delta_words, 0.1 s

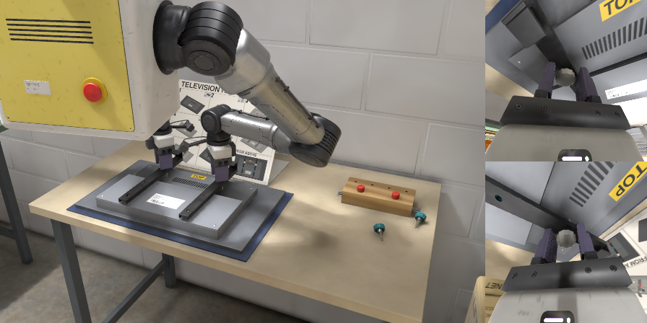R -76 638 1190, 0 100 -1, -29 1 96, 36. L -255 639 1274, 0 100 0, 44 0 -90, 36. Base. Camera 1531, -1 45 89, 100 1 0

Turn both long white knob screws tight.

R right 1 away 1 ccw 12 L right 0 ccw 12 B500500500
